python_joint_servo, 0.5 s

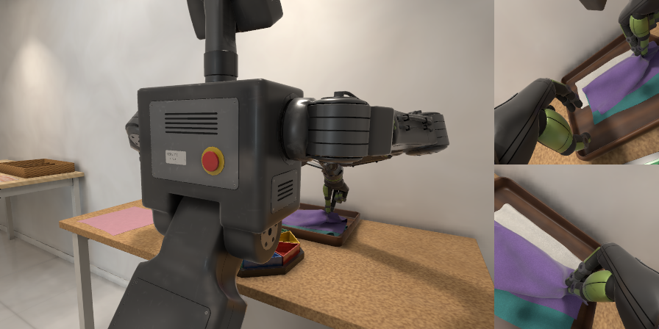R joints 89 25 -106 88 -126 58 -100, 577 -63 77, -4 7 -100, 100 1 -4, 0, tips 14 41 126, 23 47 125, 7 50 127, -10 43 56, -22 42 51. L joints 43 37 -50 127 23 -93 60, 467 121 129, 13 -6 -99, -99 1 -13, 43, tips 15 -18 124, 23 -75 125, 6 -76 125, -10 -40 66, -21 -39 59. Torso joints 415. Base. Camera -444 -347 386, 84 52 -14, 52 -85 1
right.servo_j([1.548, 0.433, -1.856, 1.542, -2.196, 1.013, -1.751])
right.gripper.move(0.000)
right.move_thumb(0.014, 0.041, 0.126)
right.move_index(0.023, 0.047, 0.125)
right.move_middle(0.007, 0.050, 0.127)
right.move_ring(-0.010, 0.043, 0.056)
right.move_little(-0.022, 0.042, 0.051)
left.servo_j([0.757, 0.640, -0.879, 2.211, 0.402, -1.621, 1.055])
left.gripper.move(0.043)
left.move_thumb(0.015, -0.018, 0.124)
left.move_index(0.023, -0.075, 0.125)
left.move_middle(0.006, -0.076, 0.125)
left.move_ring(-0.010, -0.040, 0.066)
left.move_little(-0.021, -0.039, 0.059)
torso.move(0.415)
base.move(0.000, 0.000, 0.000)

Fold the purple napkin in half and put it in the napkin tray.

right.servo_j([1.572, 0.382, -1.845, 1.396, -1.909, 1.044, -1.969])
right.move_thumb(0.020, 0.082, 0.104)
right.move_index(0.017, 0.029, 0.116)
right.move_middle(0.004, 0.029, 0.114)
right.move_ring(-0.011, 0.042, 0.056)
left.servo_j([0.758, 0.640, -0.878, 2.212, 0.403, -1.623, 1.055])
